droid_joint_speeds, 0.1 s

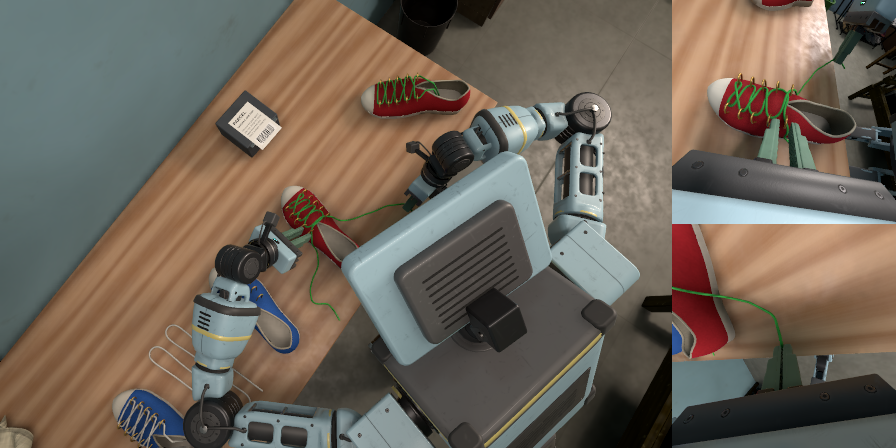R joints 113 57 -80 129 100 -69 64, 394 -134 59, -7 47 -88, 9 -87 -48, 1. L joints 112 51 -74 106 115 -66 -30, 500 121 104, -5 -69 -72, -98 -11 18, 15. Torso joints 314. Base. Camera 321 182 1175, 14 -13 -98, -64 -77 1

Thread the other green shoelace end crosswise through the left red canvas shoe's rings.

[-0.20, -0.12, -0.12, -0.01, -0.31, 0.15, 0.09, 1.00, 0.19, 0.02, -0.04, 0.01, -0.06, -0.07, 0.72, 0.73, 0.000, 0.000, 0.000, 0.00]
